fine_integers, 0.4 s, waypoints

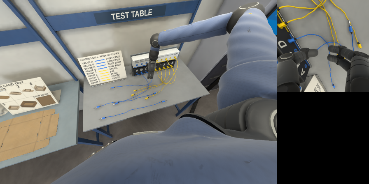R 716 -335 132, 2 1 -100, -91 41 -2, 26, tips 0 -25 159, 15 24 160, -15 24 160. Base. Head -17 57. Camera 124 -29 846, 51 -15 -85, -29 -96 0
71638,-33467,13151,-16975,26143,-97,2627,0,-2481,15895,1517,2386,16042,-1517,2407,16027,0,0,0,-2988,10009

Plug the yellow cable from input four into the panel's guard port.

66739,-19294,8771,-21679,22352,294,2627,0,-2472,15897,1517,2398,16035,-1517,2460,16045,-3,-3,-5,-2968,9998
